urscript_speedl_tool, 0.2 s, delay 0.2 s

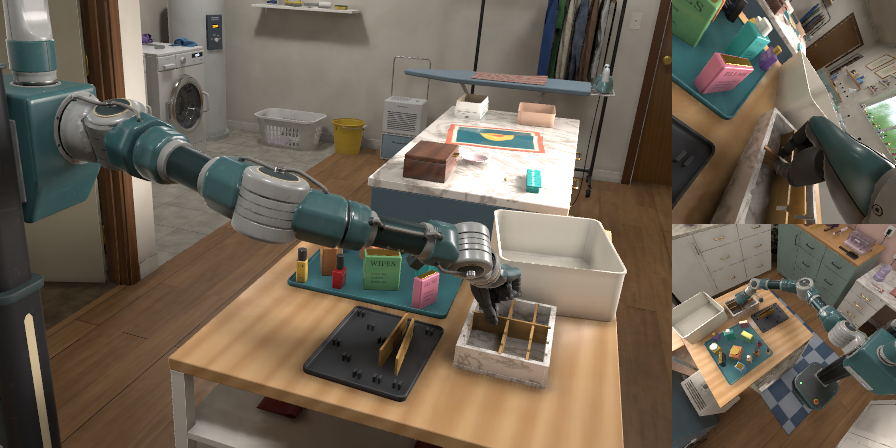R 314 571 1014, 30 95 2, 41 -15 90, 0, tips 15 39 124, 17 53 126, 7 45 63, -10 42 56, -22 41 51. Base. Camera 618, 2 37 93, 100 -4 0

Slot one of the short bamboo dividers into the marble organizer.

speedl(in_tool([-0.008, 0.005, -0.018, 0.00, 0.00, 0.00]), a=5)
rq_move(255)
set_thumb([0.000, 0.000, 0.000])
set_index([0.000, 0.000, 0.000])
set_middle([0.000, 0.000, 0.000])
set_ring([0.000, 0.000, 0.000])
set_little([0.000, 0.000, 0.000])
set_base([0.000, 0.000, 0.00])
